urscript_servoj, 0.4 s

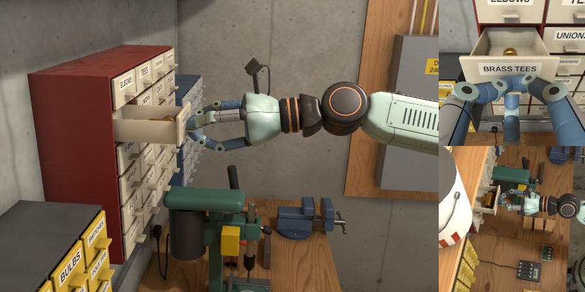R joints 12 -15 92 36 20 84, 542 -60 1574, 99 -1 -16, -8 -87 -49, 0, tips 0 -5 145, 6 3 146, -10 5 145. Torso joints 307. Camera 429 626 1782, 9 -94 -33, -99 -10 1
servoj([0.2137, -0.2619, 1.6088, 0.6339, 0.3522, 1.4725])
rq_move(255)
set_thumb([0.000, -0.005, 0.145])
set_index([0.006, 0.003, 0.146])
set_middle([-0.010, 0.005, 0.145])
set_torso([0.307])

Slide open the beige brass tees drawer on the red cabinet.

servoj([0.2136, -0.2619, 1.6031, 0.6180, 0.3639, 1.4891])
rq_move(246)
set_thumb([0.000, -0.001, 0.139])
set_index([-0.006, -0.003, 0.134])
set_middle([0.003, -0.001, 0.134])
